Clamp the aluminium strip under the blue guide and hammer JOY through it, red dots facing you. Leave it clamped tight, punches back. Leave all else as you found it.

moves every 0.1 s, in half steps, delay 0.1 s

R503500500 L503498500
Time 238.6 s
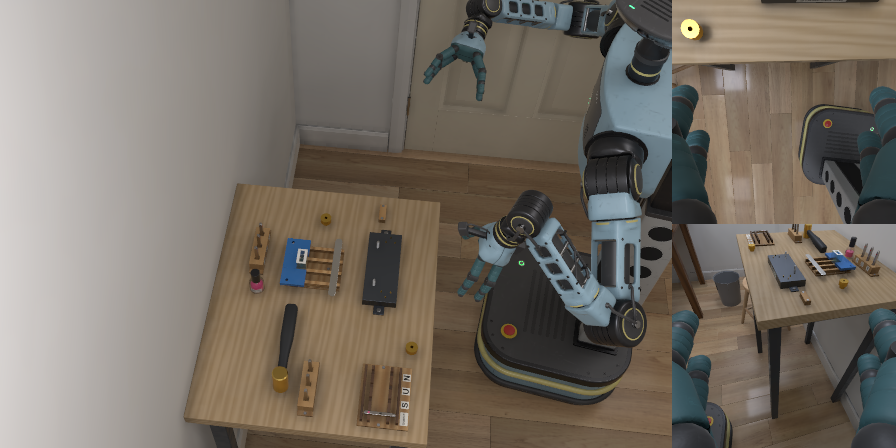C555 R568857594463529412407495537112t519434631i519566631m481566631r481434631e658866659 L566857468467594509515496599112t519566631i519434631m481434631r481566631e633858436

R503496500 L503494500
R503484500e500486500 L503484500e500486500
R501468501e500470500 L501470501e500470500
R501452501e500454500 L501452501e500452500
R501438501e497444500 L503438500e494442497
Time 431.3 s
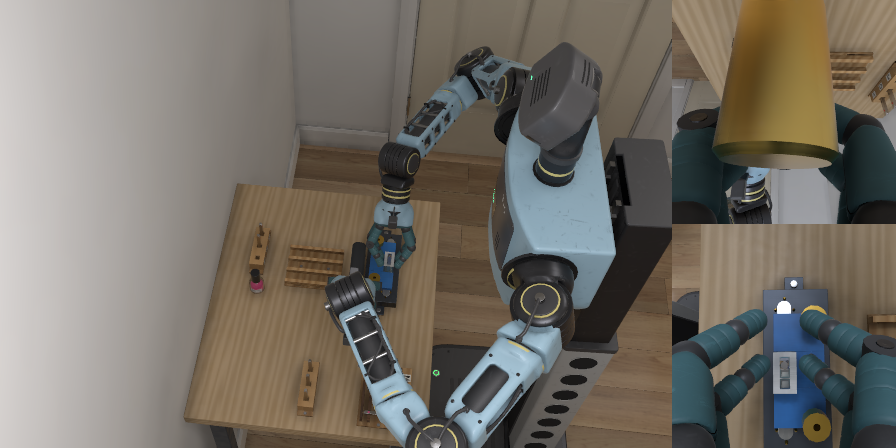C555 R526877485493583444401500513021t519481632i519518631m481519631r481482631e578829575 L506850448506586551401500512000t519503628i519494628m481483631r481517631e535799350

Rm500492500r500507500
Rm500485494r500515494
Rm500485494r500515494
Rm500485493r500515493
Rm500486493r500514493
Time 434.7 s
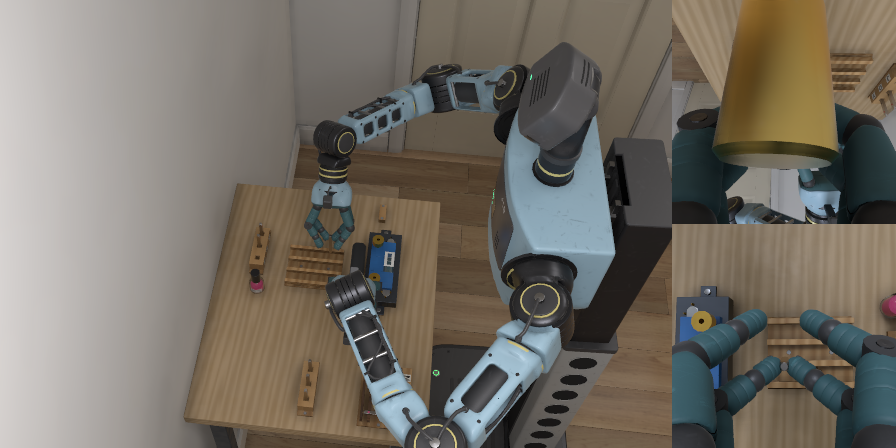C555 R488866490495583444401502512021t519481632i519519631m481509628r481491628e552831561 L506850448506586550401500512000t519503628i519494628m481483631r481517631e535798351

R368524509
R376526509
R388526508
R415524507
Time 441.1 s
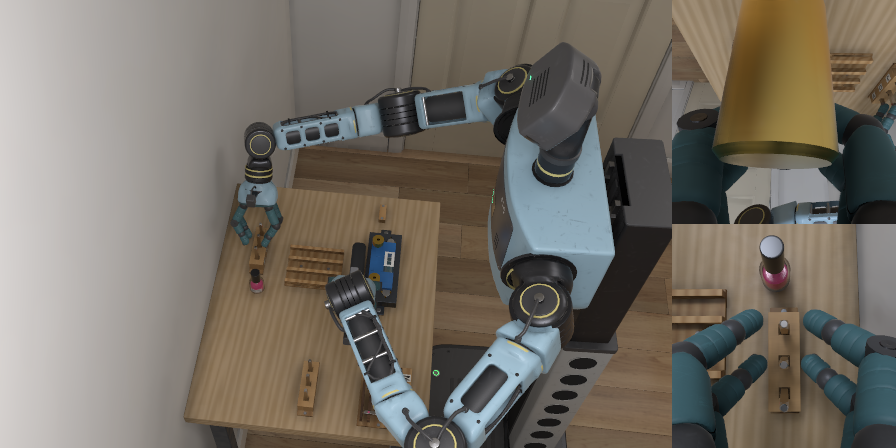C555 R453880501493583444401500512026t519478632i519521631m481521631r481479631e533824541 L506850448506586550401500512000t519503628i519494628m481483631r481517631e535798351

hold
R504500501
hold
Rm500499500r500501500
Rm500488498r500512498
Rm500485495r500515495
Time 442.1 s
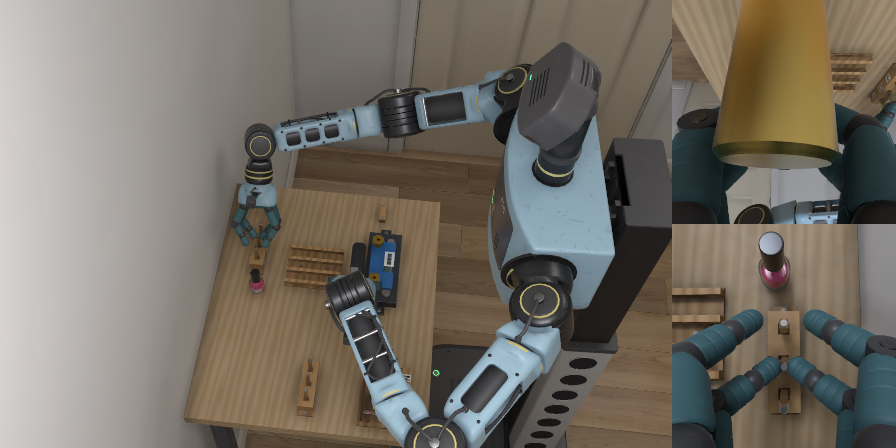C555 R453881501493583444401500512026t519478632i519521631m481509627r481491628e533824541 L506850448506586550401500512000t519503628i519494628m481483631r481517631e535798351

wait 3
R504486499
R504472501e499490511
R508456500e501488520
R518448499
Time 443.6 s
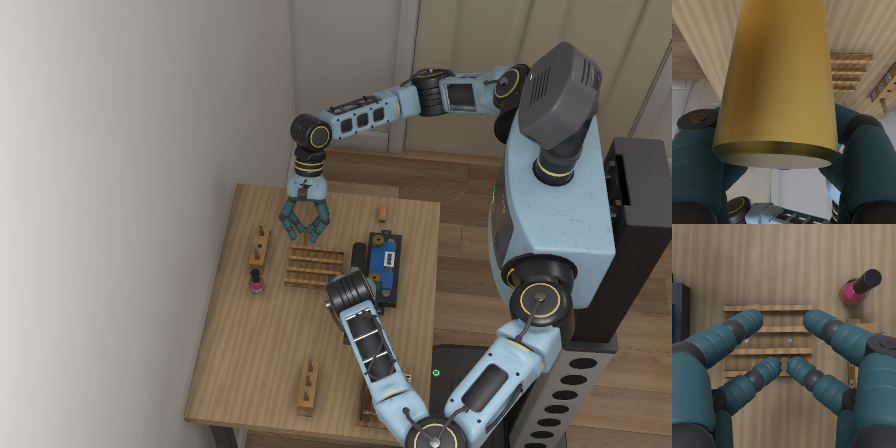C555 R485867495492583445401499513026t519478632i519521631m481509627r481491628e555830564 L506850448506586550401500512000t519503628i519494628m481483631r481517631e535798351

R638490475e574490552
R638492473e569484549
R632494476
R622498477
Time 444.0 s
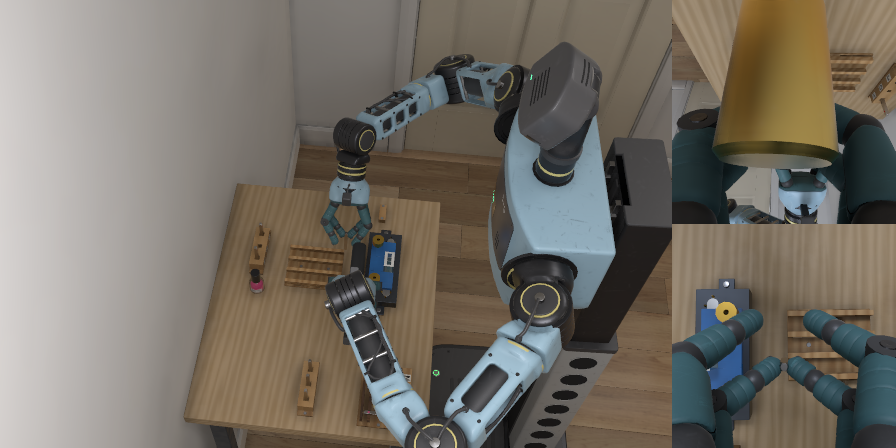C555 R508865490492583445401499513026t519478632i519521631m481509627r481491628e568828573 L506850448506586550401500512000t519503628i519494628m481483631r481517631e535799351

R595502482
R565506486
R535506492
hold
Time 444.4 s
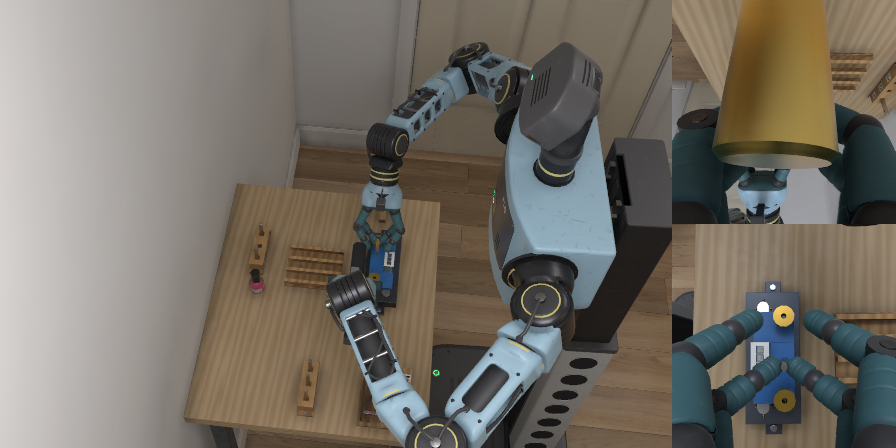C555 R520866488493583444401500512026t519478632i519521631m481509627r481491628e574826576 L506850448506586550401500512000t519503628i519494628m481483631r481517631e535799351

hold
R504498499499500498500
hold
hold
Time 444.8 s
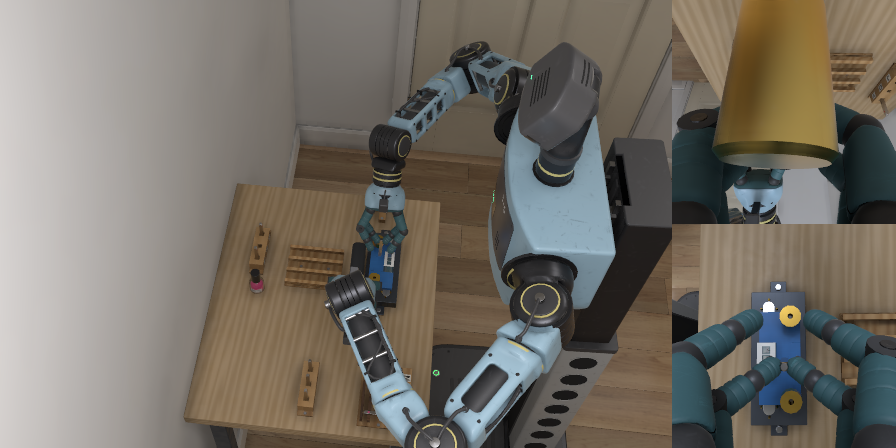C555 R521866488494583444401501512026t519478632i519521631m481509627r481491628e574826576 L506850448506586550401500512000t519503628i519494628m481483631r481517631e535799351

R512500499
R522502498
R532504495
R534504495
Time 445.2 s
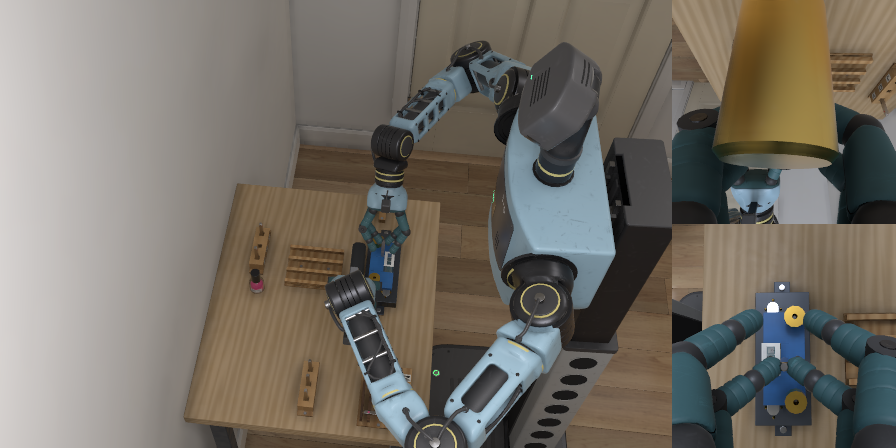C555 R523867487494583444401501512026t519478632i519521631m481509627r481491628e576825577 L506850448506586550401500512000t519503628i519494628m481483631r481517631e535799351

R526508495
R514512498
R506518498
R502522499
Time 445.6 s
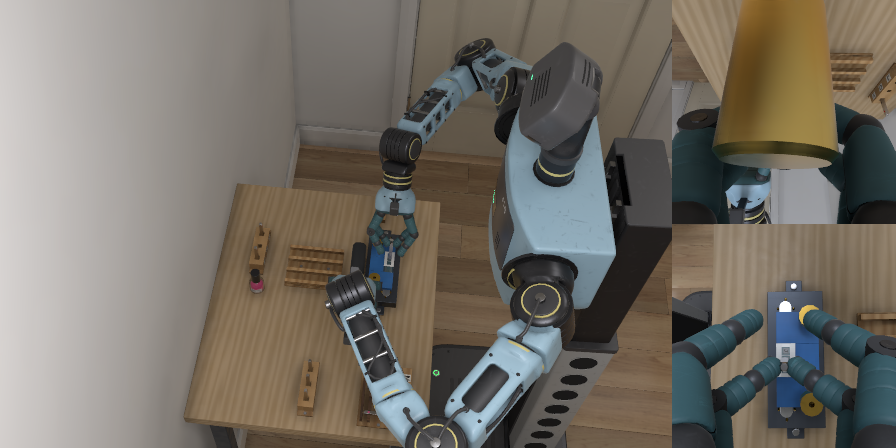C555 R526868487494583444401501512026t519478632i519521631m481509627r481491628e577825577 L506850448506586550401500512000t519503628i519494628m481483631r481517631e535799351

R502530499
R502536501
R504536501
R502532501
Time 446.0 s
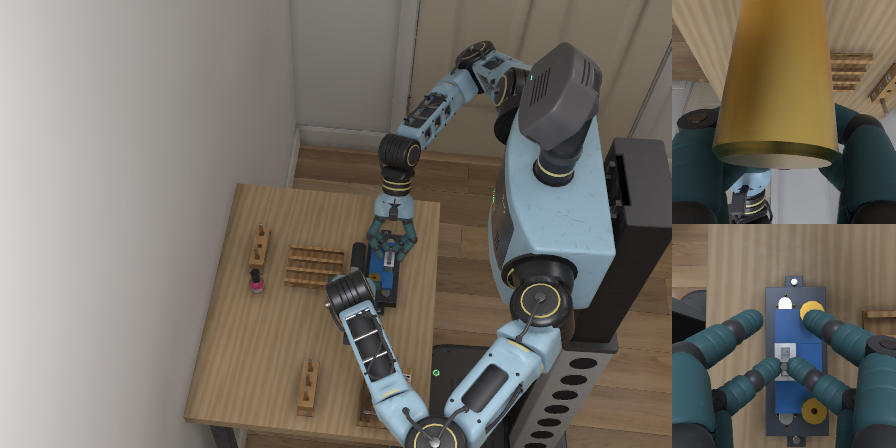C555 R526875487494583444401501512026t519478632i519521631m481509627r481491628e578827577 L506850448506586550401500512000t519503628i519494628m481483631r481517631e535799351

R502522501
hold
hold
hold
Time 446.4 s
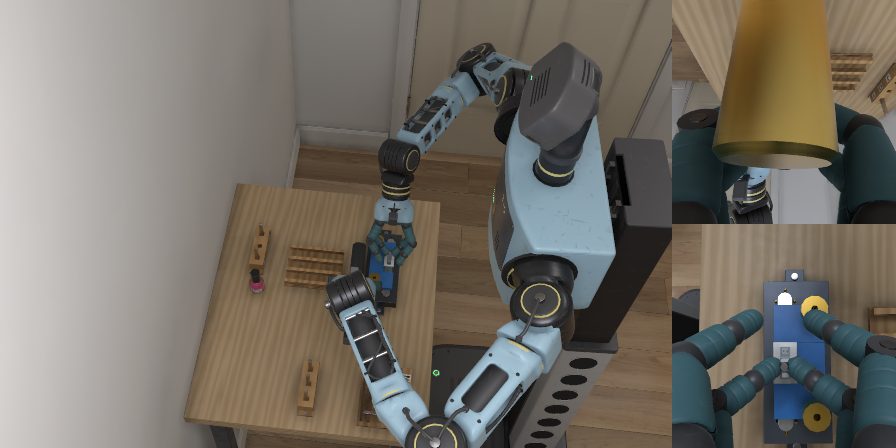C555 R526877487494583444401501512026t519478632i519521631m481509628r481491628e579827576 L506850448506586550401500512000t519503628i519494628m481483631r481517631e535799351

Rm500490495r500510495
Rm500496499r500504499
Rt500501500i500498500m500499500r500501500
Rm500499500r500501500
R502498499t500501500r500501499
R502490499
R502478499
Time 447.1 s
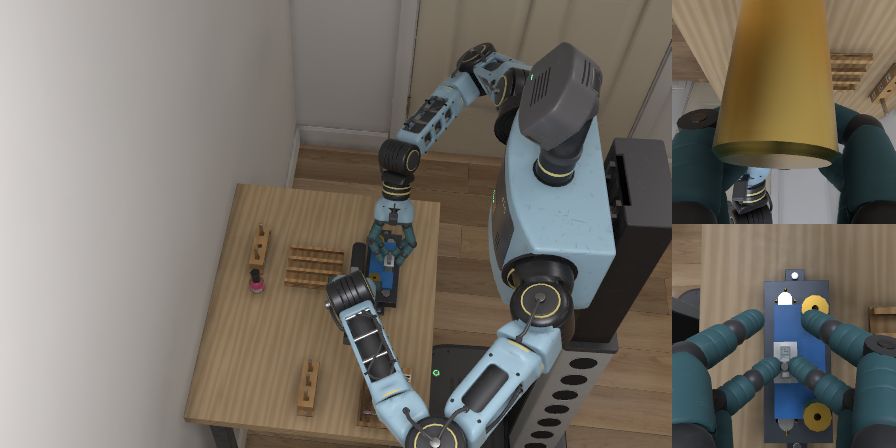C555 R526877487494583444401501512024t519479632i519519631m481510628r481490628e579827576 L506850448506586550401500512000t519503628i519494628m481483631r481517631e535799351

R496464507m500498499
R486456518
R464460543m500497498r500502499 L505488505500500500500
R445472565r500503499 L508476514
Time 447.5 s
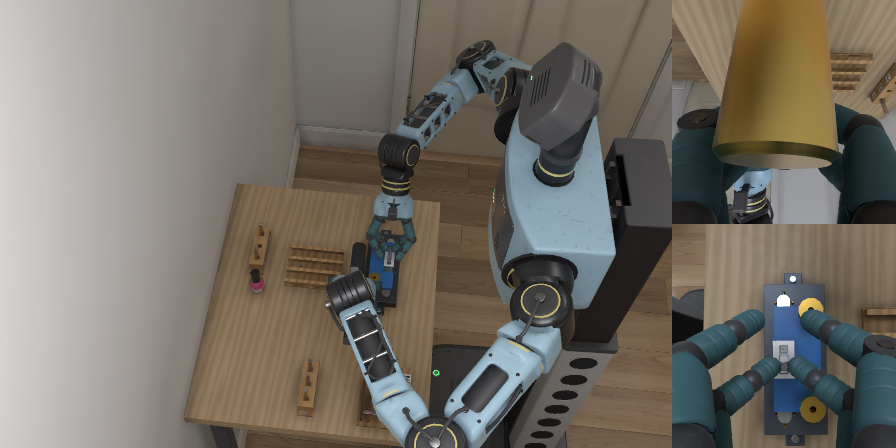C555 R525871489494583444401501512023t519480631i519519631m481510628r481489628e578824578 L506850448506586550401500512000t519503628i519494628m481483631r481517631e535799351

R428486584m500501500r500501500 L516462537502500499500
R419496592501500502500t500501500m500507503r500494502 L525450562502500499500
R419502597m500509504r500492503 L536444588503502497500
R419506597m500508503r500492503 L542444602503502497500
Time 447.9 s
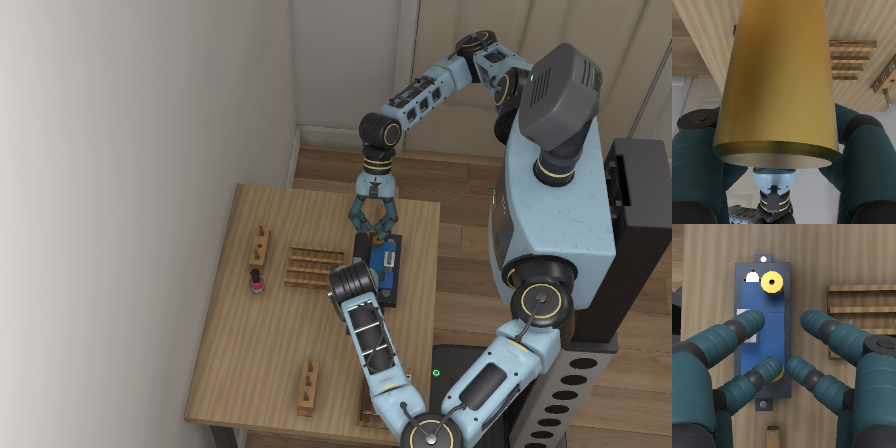C555 R513869502494583444401501512023t519480631i519519631m481512628r481488628e576820580 L508844454506585552401500512000t519503628i519494628m481483631r481517631e530798355

R425510591 L545446612e431488583
R433514581m500503501r500497501 L548448613504500499500e435486590
R452516559 L548450615504500499500e439480595
R469516539r500498500 L550452615506500498500e446482606
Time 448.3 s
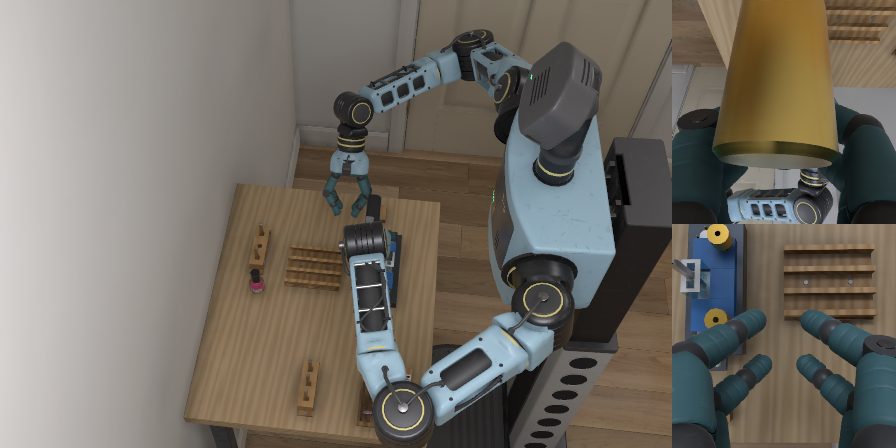C555 R500871517494583444401501512022t519480631i519519631m481518631r481482631e573820579 L515836473508584553401502512000t519503628i519494628m481483631r481517631e519796370

R486510518 L550456615506500498500e453480608
L550458615506500498500e462484610
L546464610506500498500e471484607
L542468601e479486599
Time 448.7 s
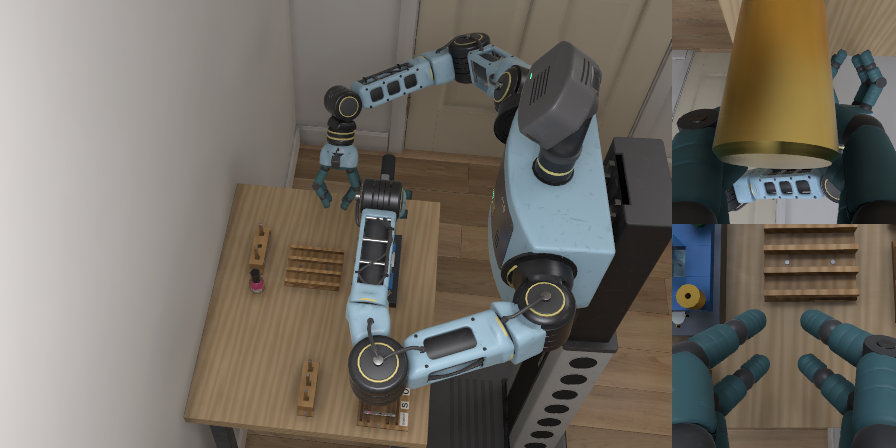C555 R497873521494583444401500512022t519480631i519519631m481518631r481481631e572821579 L523829493509582556401502513000t519503628i519494628m481483631r481517631e512793388

L533480576504500499500e488486578
R501498498 L522488552
L513494525502500499500
L506496509502500499500
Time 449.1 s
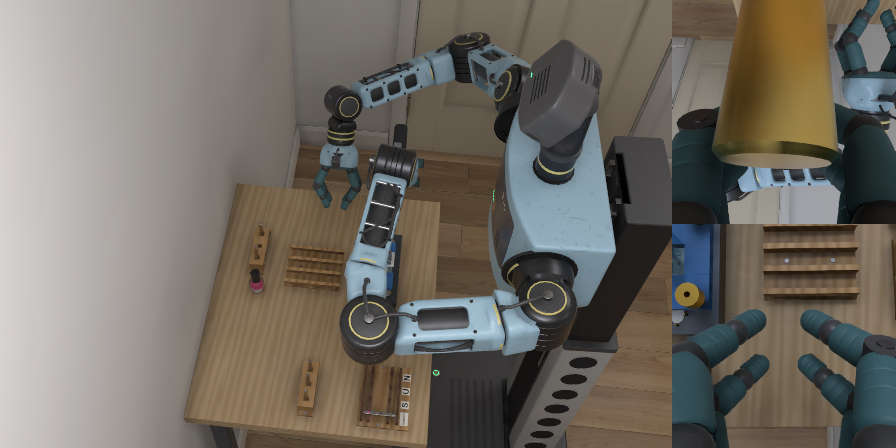C555 R497873521493583444401500512022t519480631i519519631m481518631r481481631e572821579 L528826506510581558401503513000t519503628i519494628m481483631r481517631e510791399

hold
hold
hold
L501496498
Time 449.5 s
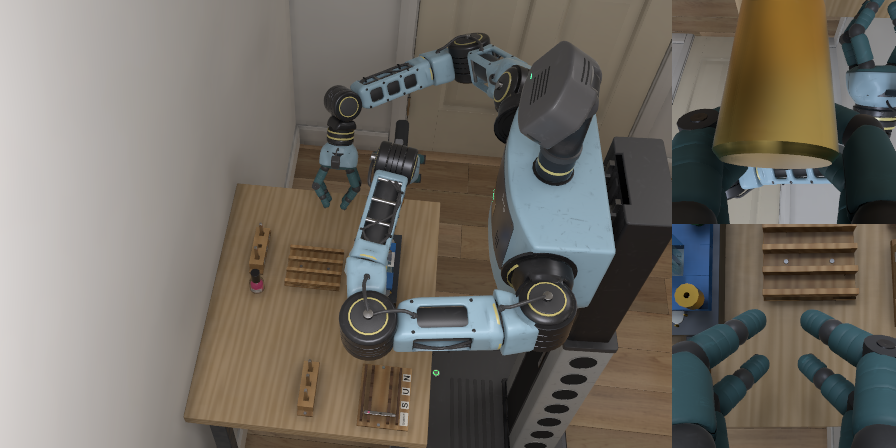C555 R497873521493583444401500512022t519480631i519519631m481518631r481481631e572821579 L528826507510580558401503513000t519503628i519494628m481483631r481517631e510792399

hold
L501496496
R501498496 L500496494
L500496494
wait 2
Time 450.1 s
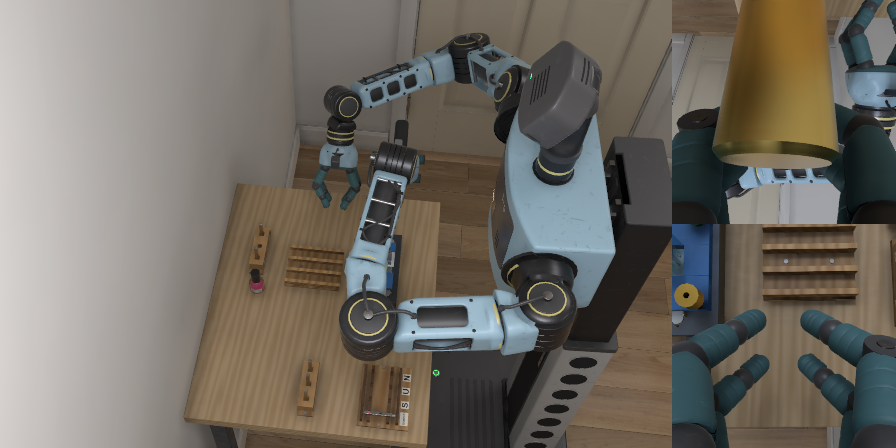C555 R497873520493583444401500512022t519480631i519519631m481518631r481481631e572821579 L528826506510580559401503513000t519503628i519494628m481483631r481517631e510792399

hold
L501594498
L499698498
L501818496
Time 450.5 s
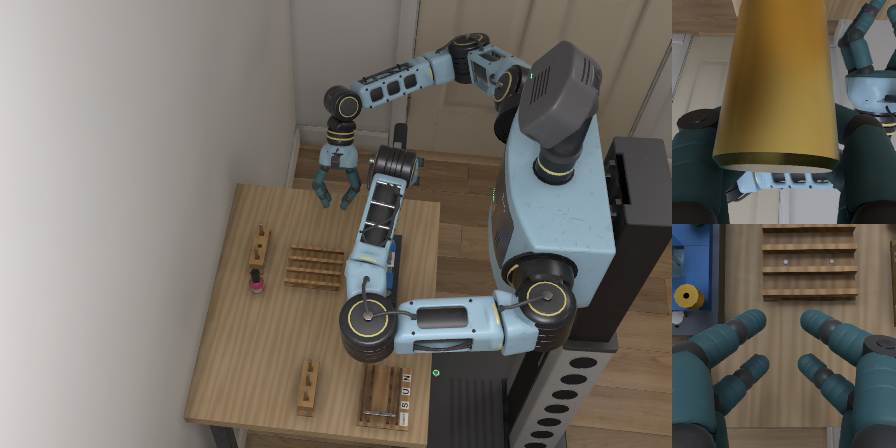C555 R497872520493583444401500512022t519480631i519519631m481518631r481481631e572821579 L528838507510580559401503513000t519503628i519494628m481483631r481517631e511798399

L504852493e549662512
L511718489e533596508
L513532488m500540473e504508499
L509418487m500540474e483456490
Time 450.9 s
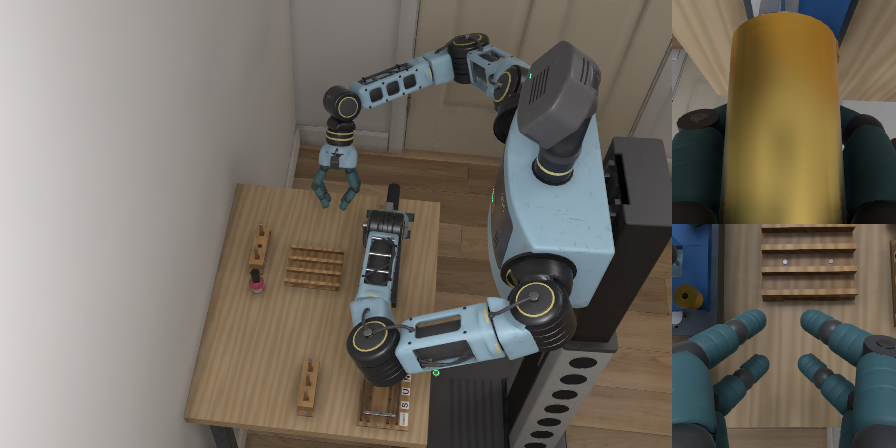C555 R497873521493583444401500512022t519480631i519519631m481518631r481481631e572821579 L528874506510581557401503513000t518503628i519494628m481483631r481517631e515815400

L503376497r500461474
L499284498504498499500
L502216499502500499500
L506330498
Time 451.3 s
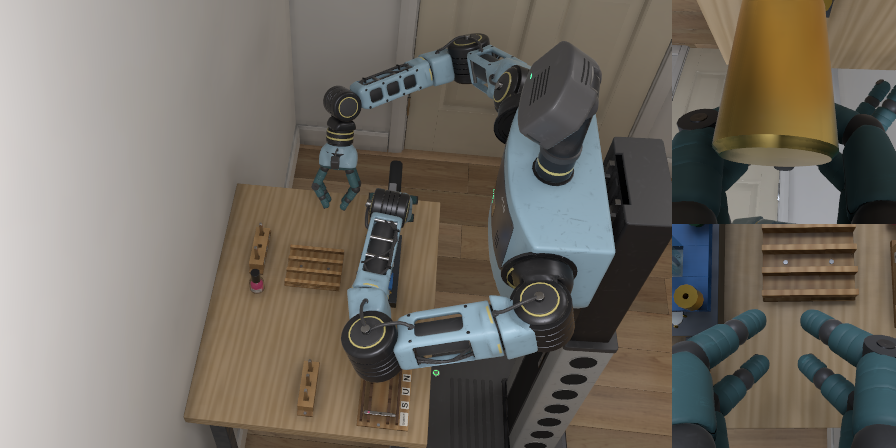C555 R497873520493583444401500512022t519480631i519519631m481518631r481481631e572821579 L527846506510580559401503512000t519503628i519494628m481483631r481517631e511802398

L510538497e503514503
L506754498e529618507
L501834496e547654514
L506712490e533598508
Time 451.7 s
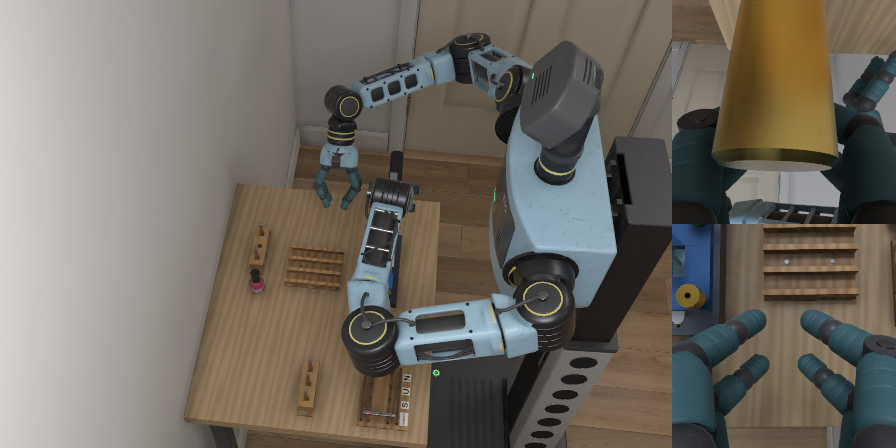C555 R497873520493583444401500512022t519480631i519519631m481518631r481481631e572821578 L527867507511580559401504513000t519503628i519494628m481483631r481517631e514812399

L511530489e503510497
L511418487
L505376495
L499282498
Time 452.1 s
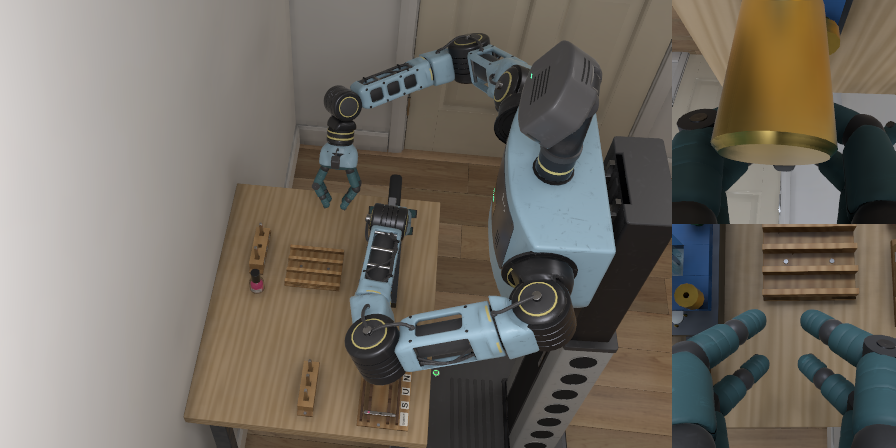C555 R497873520493583444401500512022t519480631i519519631m481518631r481481631e572821579 L528864506510581558401503513000t519503628i519494628m481483631r481517631e514811399

L499216498
L504330499
L510538497e504514505
L506752500
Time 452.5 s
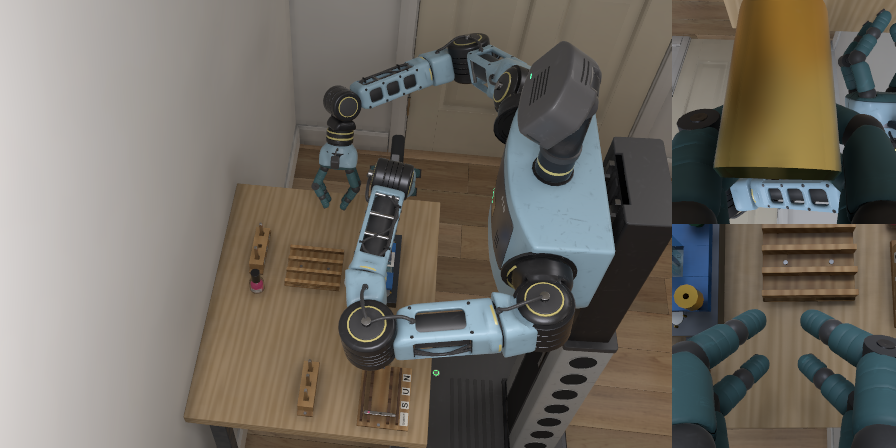C555 R497872520493583444401500512022t519480631i519519631m481518631r481481631e572821579 L528840506510580559401503513000t518503628i519494628m481483631r481517631e511799398

L501834496
L506712490
L511528489
L509418487
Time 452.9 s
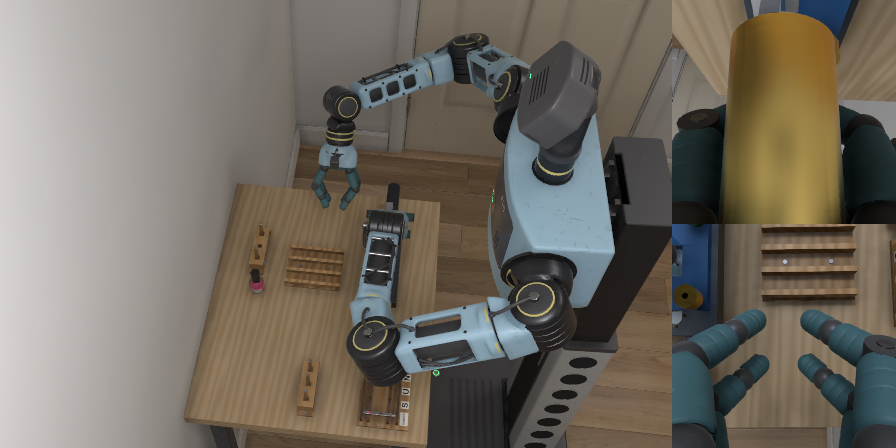C555 R497873520493583444401500512022t519480631i519519631m481518631r481481631e572821578 L528876506511581557401504513000t518503628i519494628m481483631r481517631e515815400

L503376495
L499284498
L500216500e470360504
L506330498
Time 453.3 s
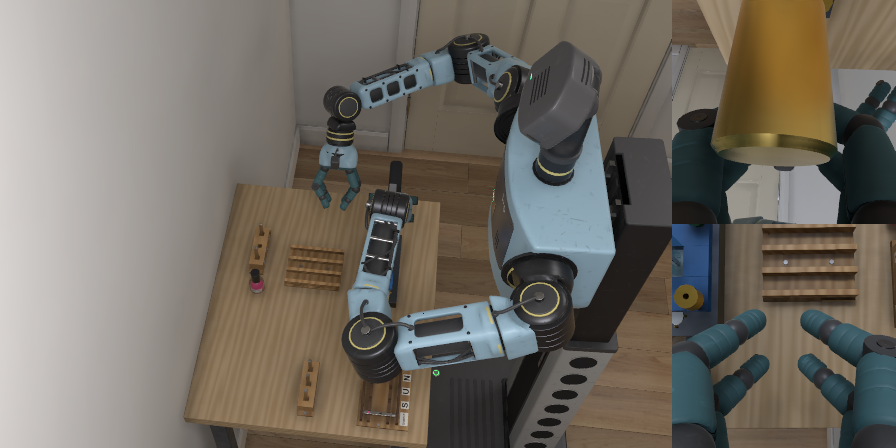C555 R497873520493583444401500512022t519480631i519519631m481518631r481481631e572821578 L527846506510580559401503512000t519503628i519494628m481483631r481517631e511802398

L510538497
L506752498
L501832496
L506710490
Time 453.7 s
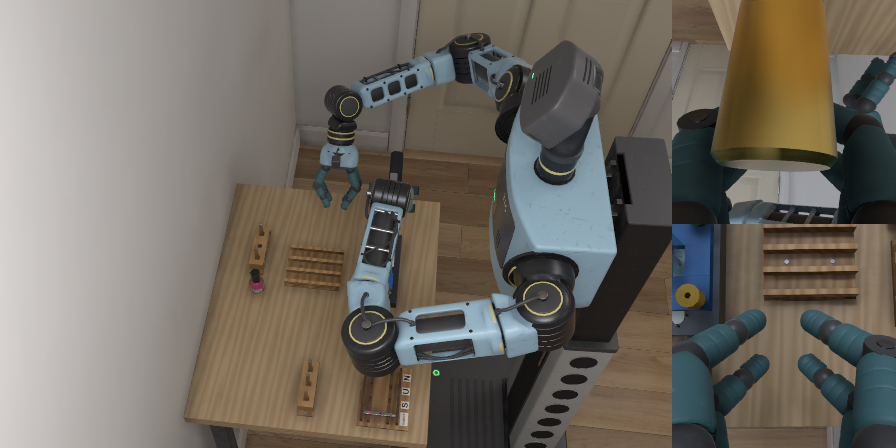C555 R497873520493583444401500512022t519480631i519519631m481518631r481481631e572821578 L527868507511580559401504513000t518503628i519494628m481483631r481517631e514812399

L511528489
L509418487e483454490
L503376495
R501498496 L499284498
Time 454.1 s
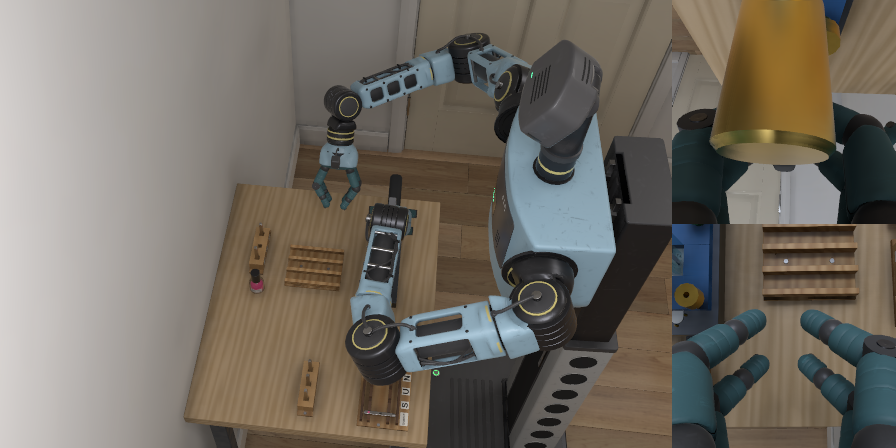C555 R497873520493583444401500512022t519480631i519519631m481518631r481481631e572821578 L528867506510581558401503513000t519503628i519494628m481483631r481517631e514811399

L500216500
L504328499
L508536498e503516503
L506750498e527616507
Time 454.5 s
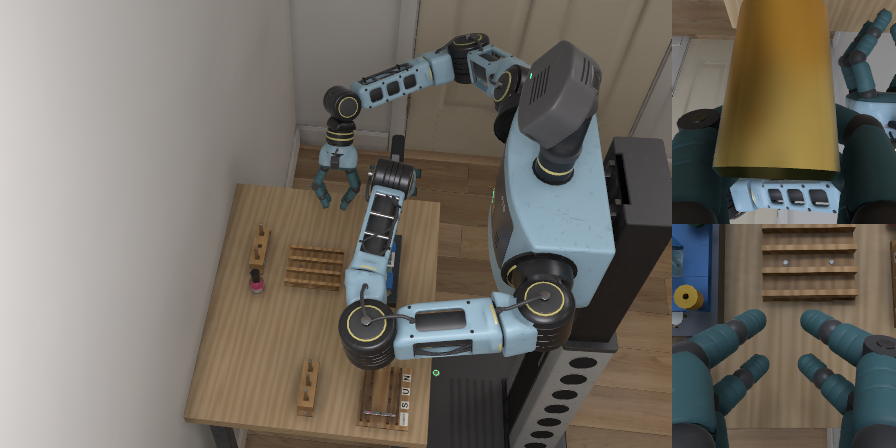C555 R497873520493583444401500512022t519480631i519519631m481518631r481481631e572821578 L528840506510580559401503513000t518503628i519494628m481483631r481517631e511798398

L501834496e546654516
L506712490
L509528489
L509418487
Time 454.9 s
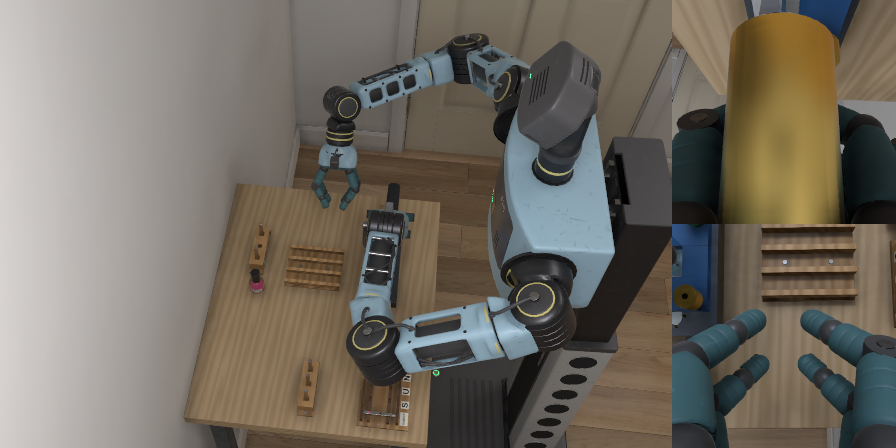C555 R497873520493583444401500512022t519480631i519519631m481518631r481481631e572821578 L528876506511581557401504513000t518503628i519494628m481483631r481517631e515815400

L505398495
L503426497
L501460498
L502484499
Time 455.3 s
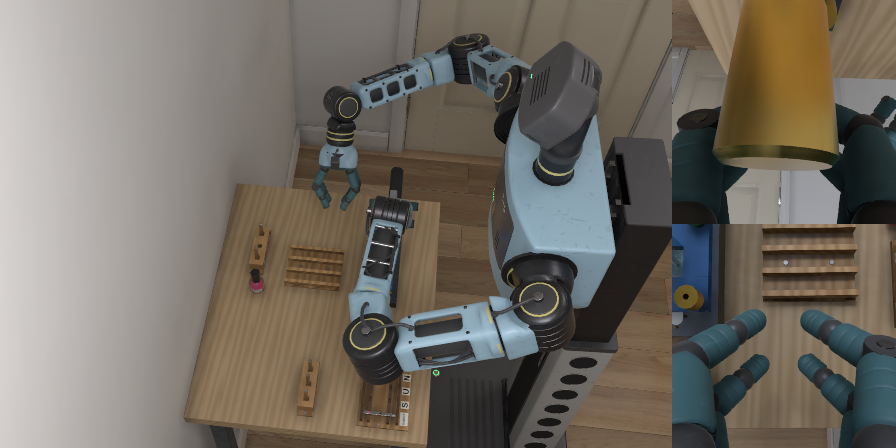C555 R497873520493583444401500512022t519480631i519519631m481518631r481481631e572821578 L528863506510580559401503513000t519503628i519494628m481483631r481517631e513809398

hold
hold
hold
L499490488
L496482478498500501500
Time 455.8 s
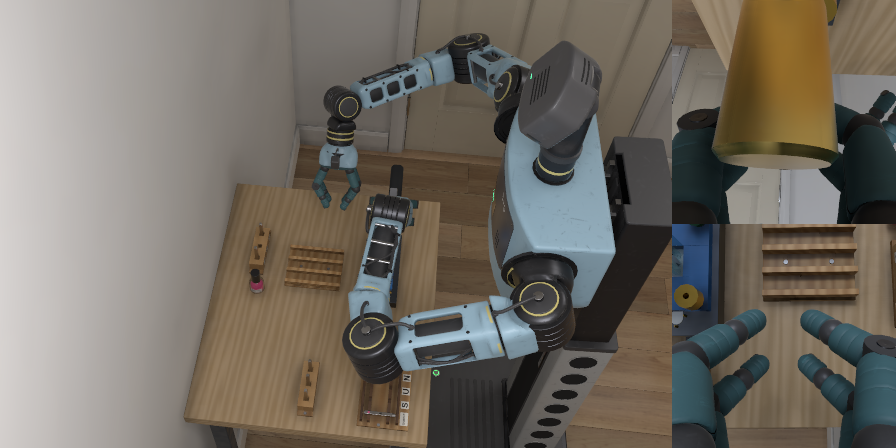C555 R497873520493583444401500512022t519480631i519519631m481518631r481481631e572821578 L528863506510580559401503513000t519503628i519494628m481483631r481517631e513809398

L485474454
R503498497 L477468432496500501500
R509496489 L466466408
R519492478 L462464392496500501500
